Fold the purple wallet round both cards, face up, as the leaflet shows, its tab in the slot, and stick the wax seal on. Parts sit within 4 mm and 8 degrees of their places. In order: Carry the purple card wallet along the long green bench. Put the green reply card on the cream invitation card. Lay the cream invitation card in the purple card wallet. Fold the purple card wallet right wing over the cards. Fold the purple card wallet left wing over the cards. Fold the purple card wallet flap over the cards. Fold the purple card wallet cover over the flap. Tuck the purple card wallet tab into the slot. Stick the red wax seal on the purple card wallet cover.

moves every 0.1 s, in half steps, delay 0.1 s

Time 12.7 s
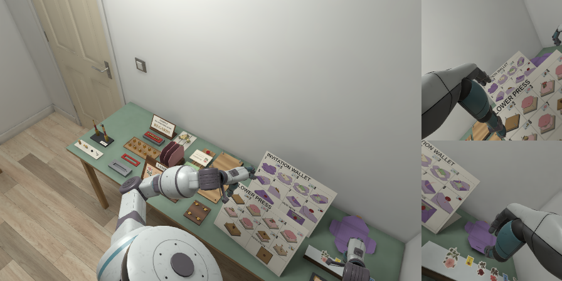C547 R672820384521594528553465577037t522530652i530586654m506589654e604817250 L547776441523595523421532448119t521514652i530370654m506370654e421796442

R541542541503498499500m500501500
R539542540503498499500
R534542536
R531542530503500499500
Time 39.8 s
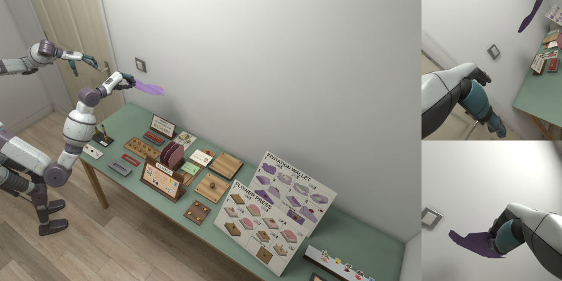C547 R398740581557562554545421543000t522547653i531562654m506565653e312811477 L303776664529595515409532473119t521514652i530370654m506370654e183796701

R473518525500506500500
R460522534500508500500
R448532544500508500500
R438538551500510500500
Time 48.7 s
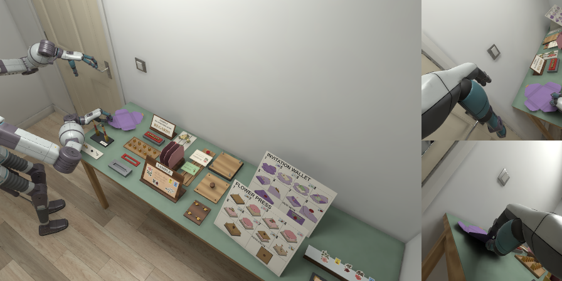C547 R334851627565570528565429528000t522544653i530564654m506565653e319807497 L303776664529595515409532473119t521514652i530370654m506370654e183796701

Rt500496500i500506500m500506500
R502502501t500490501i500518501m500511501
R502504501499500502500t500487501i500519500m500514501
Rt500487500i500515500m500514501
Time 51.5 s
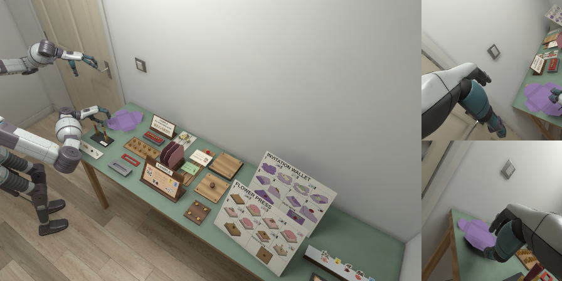C547 R328843623550584522576445534043t522526653i530590655m506590654e322802494 L303776664529595515409532473119t521514652i530370654m506370654e183796701

R504404502495496506500e528452502
R510404494495496506500e528450493
R517410484494496508500e526450482
R524418467494496508500e524446463
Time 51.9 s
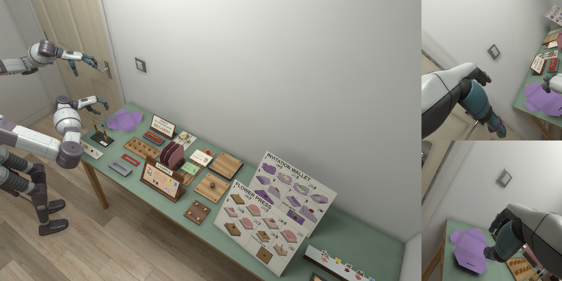C547 R328823623545587521578450538043t522526653i530590655m506590654e328792494 L303776664529595515409532473119t521514652i530370654m506370654e183796701

R531424453495494506500e520444443
R540434435495496506500e513444422
R547442425497496507500e504444407
R549444419497496507500e498440397
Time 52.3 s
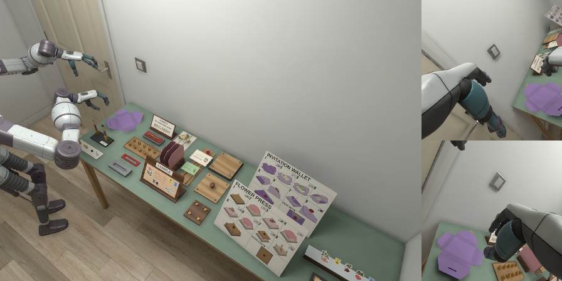C547 R334807613540590518579456543043t522526653i530590655m506590654e332780482 L303777664529595515409532473119t521514652i530370654m506370654e182796701

R551450416495496506500e490442396
R551454416496496505500e482444394
R552466414497496507500e473448392
R553476412497496507500e465452393
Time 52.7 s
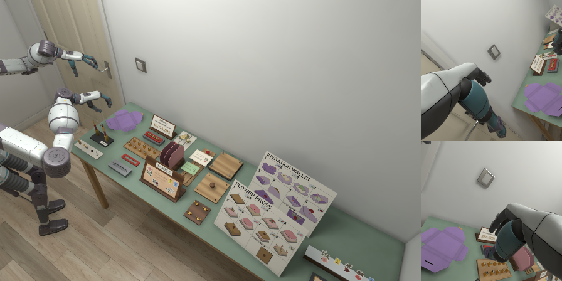C547 R345796595536592517579461547043t522526653i530590655m506590654e330768459 L303776664529595515409532473119t521514652i530370654m506370654e182796701

R553486412497498505500e457456398
R547492420498498504500
R538498434496498503500
R529502454496498503500
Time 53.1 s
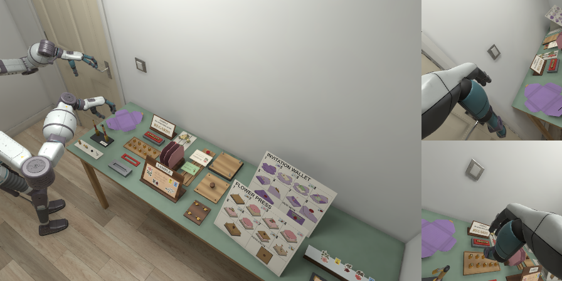C547 R356792576531594516579465550043t522526653i530590655m506590654e321758438 L303776664529595515409532473119t521514652i530370654m506370654e183796701

R520502472
R510500487
hold
hold
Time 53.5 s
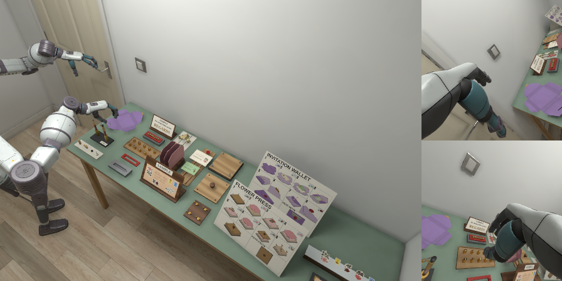C547 R360792569530594514579467551043t522526653i530590655m506590654e317756431 L303776664529595515409532473119t521514652i530370654m506370654e183796701

hold
B500498501
B500494502
B500489503
B500484504
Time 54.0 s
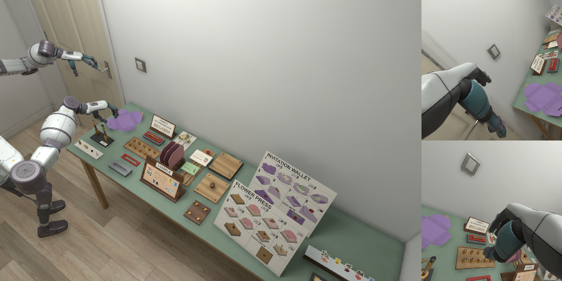C547 R361792569530594514579467552043t522526653i530590655m506590654e318756430 L303777664529595515409532472119t521514652i530370654m506370654e183796700

B501480505
B501477506
B501474507
B501471508
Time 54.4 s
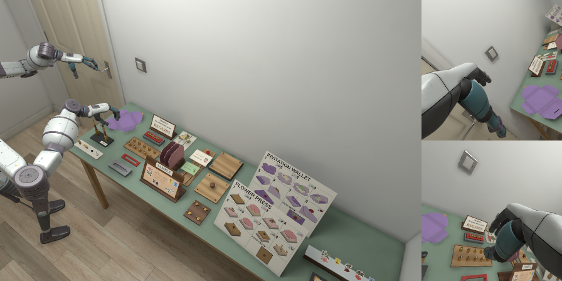C547 R365792563530594515578467553043t522526653i530590655m506590654e323756425 L306776657528595516410532471119t521514652i530370654m506370654e184796693

B501468509
B501466510
B501464510
B501463510
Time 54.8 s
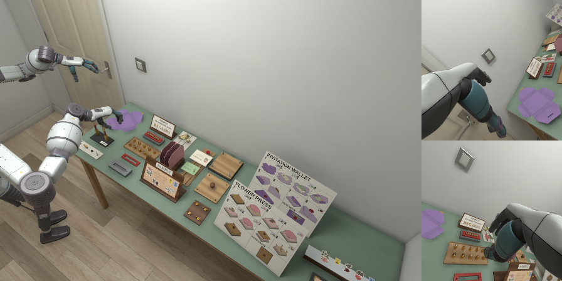C547 R371792555530594516577467555043t522526653i530590655m506590654e333756416 L309776648528595516411532468119t521514652i530370654m506370654e186796680

B501463510
B501463510
B501463510
B501464510
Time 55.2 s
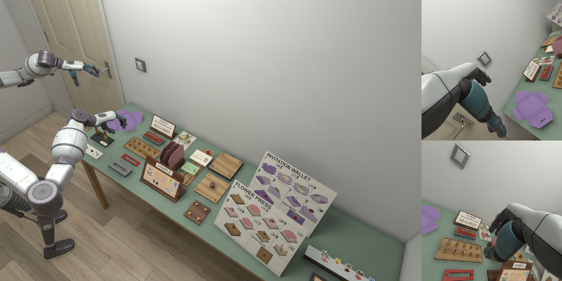C547 R378792546529594517575467557043t522526653i530590655m506590654e344756406 L313776637527595517412532466119t521514652i530370654m506370654e190796666

B501466510
B501468509
B501471508
B501474507
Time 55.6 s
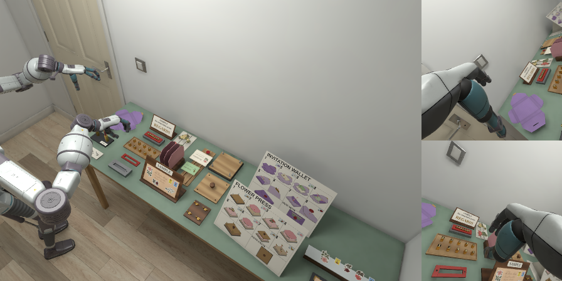C547 R384792538528594518573467560043t522526653i530590655m506590654e355756397 L317776627527595518413532463119t521514652i530370654m506370654e193796652

B501477507
B501480506
B500484504
B500489503
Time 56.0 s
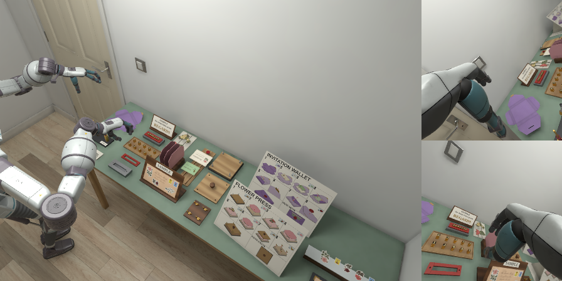C547 R389792533528594518572467561043t522526653i530590655m506590654e363756392 L320776621526595519413532461119t521514652i530370654m506370654e196796643

B500494502
hold
R498500503 B501499500
B501497501
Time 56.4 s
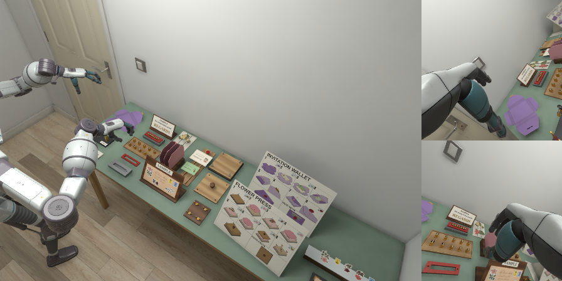C547 R390792532528594518572467561043t522526653i530590655m506590654e365756390 L321776619526595519414532461119t521514652i530370654m506370654e196796640

B501494502
B502492502
B503490502
B503488503
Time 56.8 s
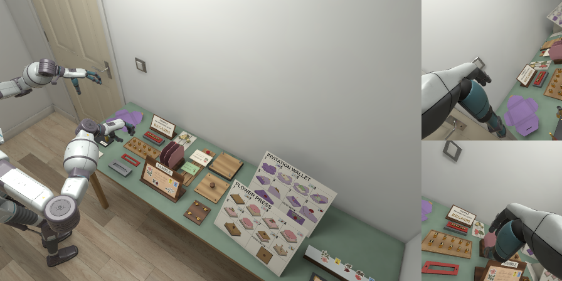C547 R392792531528594518571467562043t522526653i530590655m506590654e367756389 L322776618526595519414532461119t521514652i530370654m506370654e197796639

B503486504
B504485505
B505483505
B505481506
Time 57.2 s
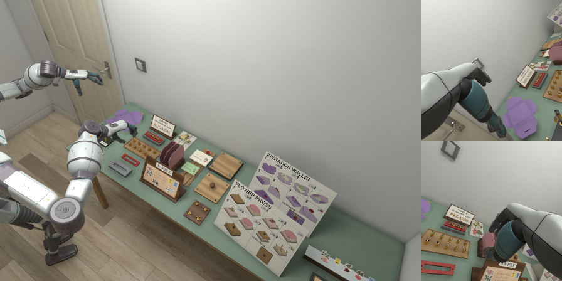C547 R396792529528594519571467563043t522526653i530590655m506590654e373756387 L325776615526595519414532459119t521514652i530370654m506370654e200796634

B506479506
B506477507
B507475507
B507474508
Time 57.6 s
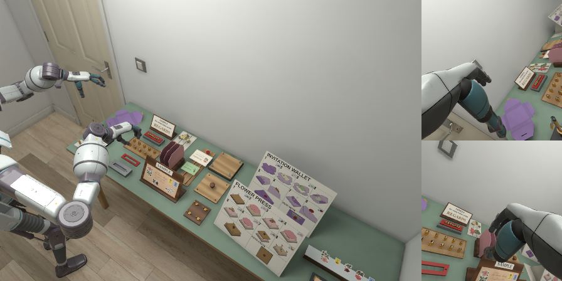C547 R402792526527594519569467564043t522526653i530590655m506590654e382756383 L330776611526595520415532458119t521514652i530370654m506370654e204796628

B508472508
B508471509
B508469509
B509468509
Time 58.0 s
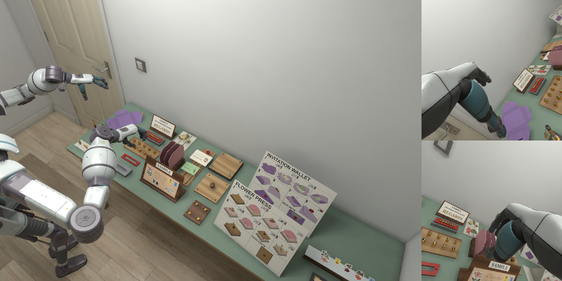C547 R411792522527594520568467566043t522526653i530590655m506590654e394756379 L336776605525595520416532456119t521514652i530370654m506370654e210796619

B509467510
B509466510
B510464510
B510463511
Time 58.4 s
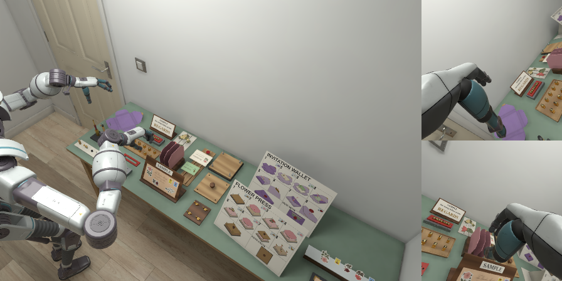C547 R421792518526594521566467568043t522526653i530590655m506590654e408756374 L344776598525595521418532453119t521514652i530370654m506370654e217796608

B510463511
B510462511
B511462511
B511461512
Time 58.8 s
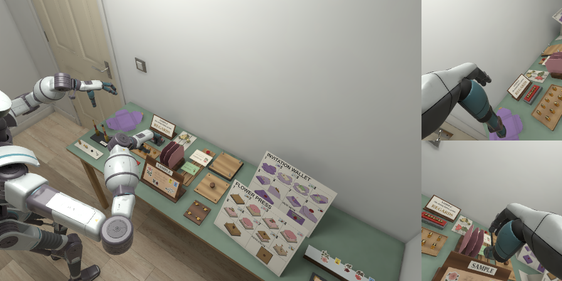C547 R433792513526594522563467570043t522526653i530590655m506590654e424756369 L353776590524595522419532450119t521514652i530370654m506370654e226796597

B511460512
B511460512
B511460512
B511460512
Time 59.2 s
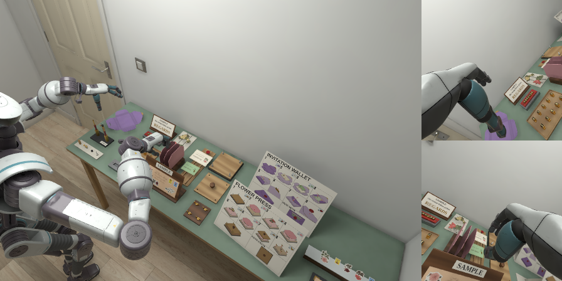C547 R445792508525594523561467572043t522526653i530590655m506590654e442756364 L363776583523595523421532448119t521514652i530370654m506370654e235796585

B511460512
B511460512
B511460511
B511460511
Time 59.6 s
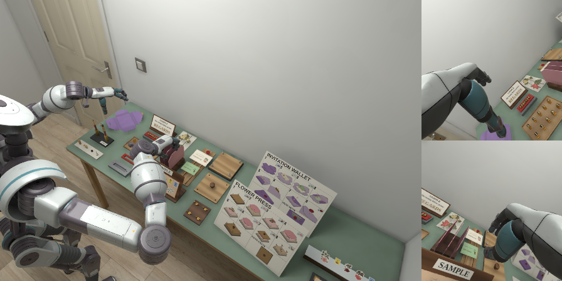C547 R458792504524594523558467574043t522526653i530590655m506590654e460756360 L373776576522595524423532445119t521514652i530370654m506370654e245796573

B511461511
B511461512
B510462512
B510463511
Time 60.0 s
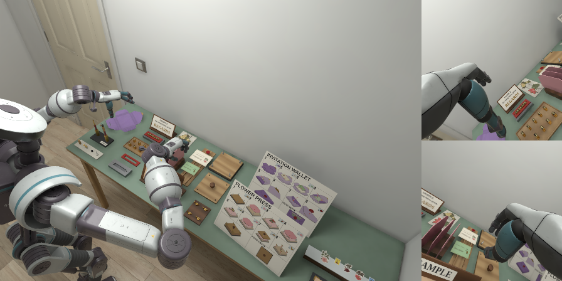C547 R471792501523594524555467576043t522526653i530590655m506590654e477756357 L383776569521595524425532442119t521514652i530370654m506370654e256796562

B510464510
B510465510
B509466510
B509467510
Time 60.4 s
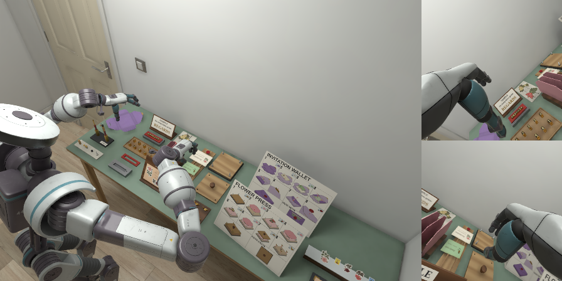C547 R482792498522594525553467578043t522526653i530590655m506590654e494756354 L393776564520595525427532440119t521514652i530370654m506370654e266796552

B509468510
B508469509
B508470508
B508472508
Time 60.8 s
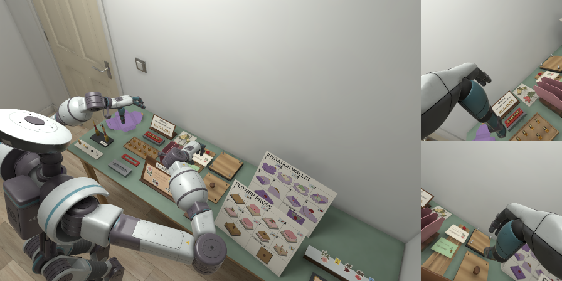C547 R492792496522594526551467580043t522526653i530590655m506590654e509756352 L401776559520595526429532438119t521514652i530370654m506370654e275796544

B507474508
B506476508
B506477507
B506479506
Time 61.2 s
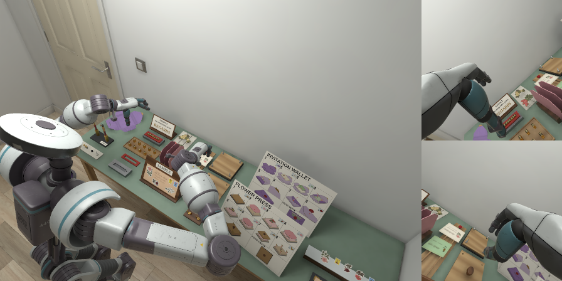C547 R501792494521594526549467581043t522526653i530590655m506590654e521756351 L408776555519595526430532436119t521514652i530370654m506370654e282796537

B505481505
B505483505
B504484505
B503486504
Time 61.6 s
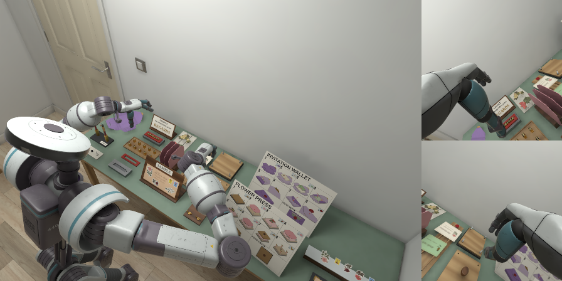C547 R507792493520594527548467581043t522526653i530590655m506590654e530756350 L413776553519595526431532435119t521514652i530370654m506370654e288796532

B503489503
B503491503
B502493502
B501495501
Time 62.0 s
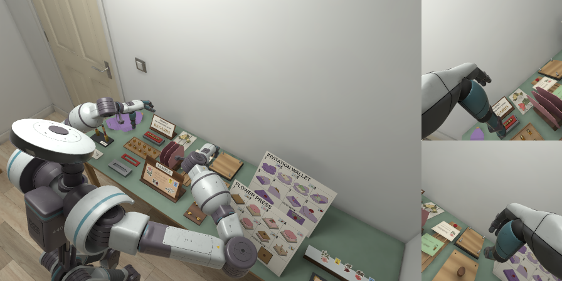C547 R510792493520594527547467582043t522526653i530590655m506590654e535756350 L416776551518595527432532434119t521514652i530370654m506370654e292796529

B501497501
hold
hold
hold
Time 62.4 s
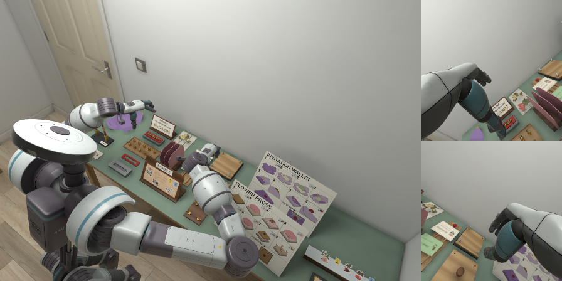C547 R511792493520594527546467582043t522526653i530590655m506590654e537756350 L417776551518595527432532434119t521514652i530370654m506370654e293796528

Rt500498501i500503501m500499499
Rt499489502i498513502m501486491
Rt500475501i495527501m501473473
Rt500468499i493530499m502468452
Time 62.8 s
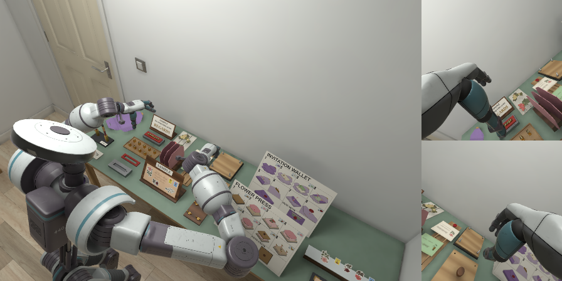C547 R511792493520594527546467582050t521520655i529598656m506581649e537756350 L417776551518595527432532434119t521514652i530370654m506370654e293796528

Rt501472497i494526496m502482454
Rt500483497
Rt500492498m501497490
Rm500498494
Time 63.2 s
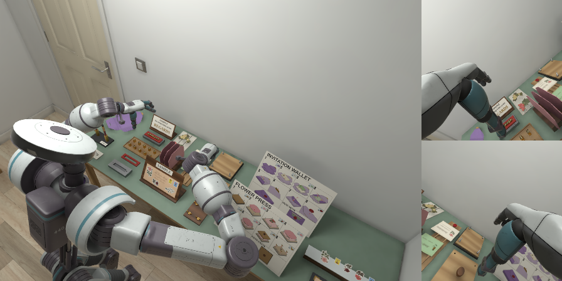C547 R511792493520594527546467582084t521488652i522629653m508556598e537756350 L417776551518595527432532434119t521514652i530370654m506370654e293796528

hold
Rt500506501i500499500m500500496
R496506505498500501500t500510501i499495501
R491514512497500502500t500512501i499493501
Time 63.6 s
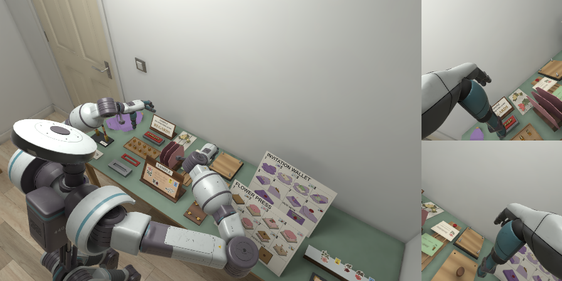C547 R511792493520594527547467582081t521489653i522628653m508554593e537756350 L417776551518595527432532434119t521514652i530370654m506370654e293796528

R483524523495500504500t500511500i500491501
R475534534494500505500i500490501
R465546547490502507500t500506500i500490500
R460554556487502510500t500505500i500494500e498530587
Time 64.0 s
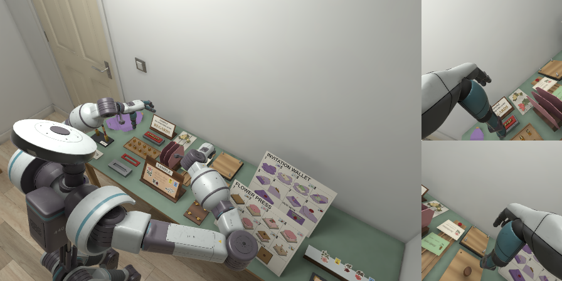C547 R507798498517596523548472583063t522502653i521616655m508554593e537759358 L417776551518595527432532434119t521514652i530370654m506370654e293796528

R458558560487502510500i500495500e495528592
R455558559487500510500t500506501i500496501
R455562557487500510500t500501500i500498500
R458562554489502508500
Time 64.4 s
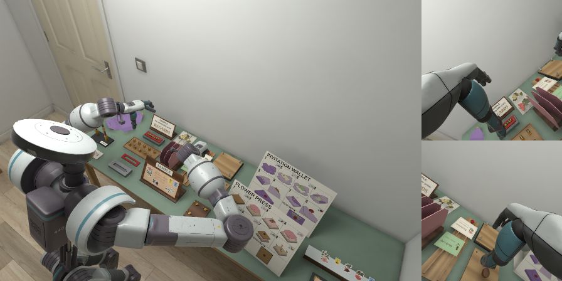C547 R497811511509599512550485585053t522508653i521609655m508554593e536766377 L417777551518595527432532434119t521514652i530370654m506370654e293796528

R462566549490502507500e480532570
R465570544492500506500e480530560
R470570540494500505500e478534550
R474570535495500504500e477536543
